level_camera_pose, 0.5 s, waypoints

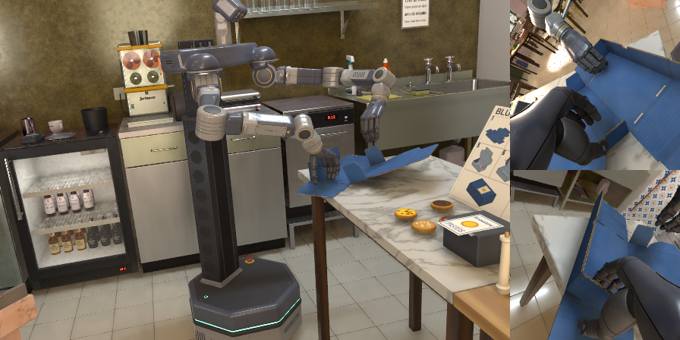R 196 498 1554, 0 100 0, 66 0 75, 54, tips 16 12 124, 21 81 125, 4 81 125, -12 81 121, -28 84 109. L 414 399 1695, 12 99 -8, 73 -3 69, 31, tips 15 -24 125, 21 -69 126, 4 -70 125, -12 -69 122, -28 -72 109. Base. Camera 1335, -2 28 96, 100 8 0
R549624638500600500566500575054t500500500i500500500m500500500r500500500l500500500 L604600674512599492573497569031t500500500i500500500m500500500r500500500l500500500 B500500500

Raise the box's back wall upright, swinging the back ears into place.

R549627638500600500566500576051t497504500i500501500m501501501 L605611673512599492573497568015t500491499i500508500m500506499r500507500l500507500
